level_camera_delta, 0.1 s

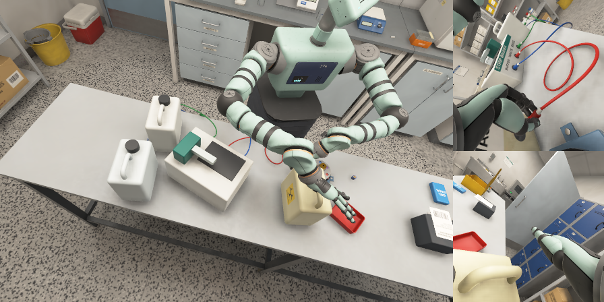R 369 643 230, 25 95 -19, 67 -31 -67, 25, tips 47 87 62, 22 121 81, 4 129 86. L 373 795 435, 1 98 -20, 100 0 5, 10, tips 13 -28 104, 20 -49 106, 6 -51 105. Base. Camera 853, 9 85 52, 99 -11 0

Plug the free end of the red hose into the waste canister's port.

R505517476490492500499t500500500i500501499m500499500 L500500500500500500490t502486495i498510497m499504498 B500500500
